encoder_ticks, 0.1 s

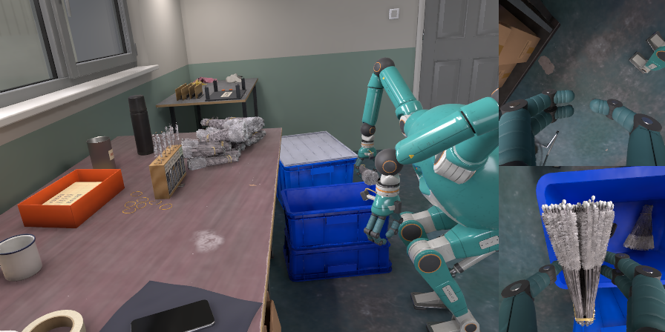R joints 35 142 -61 137 92 -11 21, 276 -467 501, 0 0 -100, 99 15 0, 54, tips 0 -36 145, 12 36 147, -12 33 146. L joints 70 146 -47 127 127 -58 50, 384 442 668, 1 0 -100, -77 -64 -1, 20, tips 0 19 130, 12 -18 131, -12 -18 131. Torso joints 134. Base. Camera 608 1417 1273, 13 -93 -35, -99 -11 -8
2446,3662,1357,3609,3097,1918,2284,54,0,-36,145,12,36,147,-12,33,146,2840,3712,1510,3490,3489,1393,2619,20,0,19,130,12,-18,131,-12,-18,131,134,0,0,2048

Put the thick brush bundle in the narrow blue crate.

2441,3660,1360,3610,3082,1920,2299,39,0,-14,140,12,20,144,-12,14,142,2839,3711,1509,3490,3488,1394,2619,20,0,20,130,12,-17,131,-12,-18,131,134,0,0,2048
